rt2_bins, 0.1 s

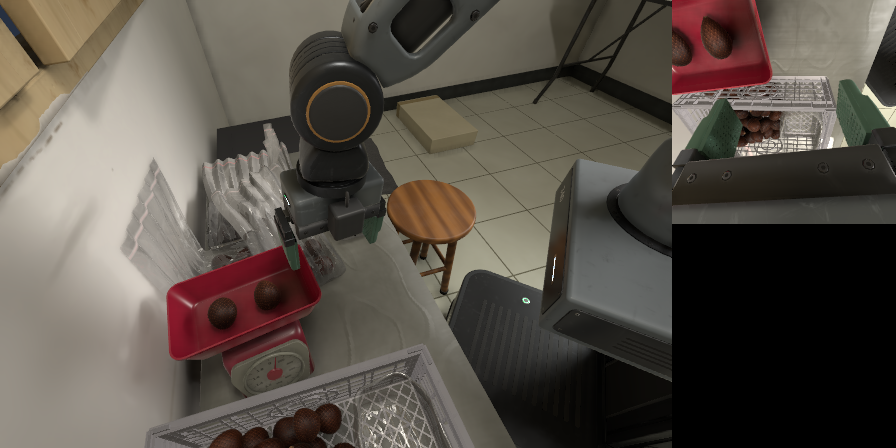R 449 265 797, 8 3 -100, -59 -80 -7, 94. Camera 309 464 1089, 37 -57 -74, -87 -49 -6

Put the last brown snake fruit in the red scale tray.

0 126 127 129 128 128 128 0
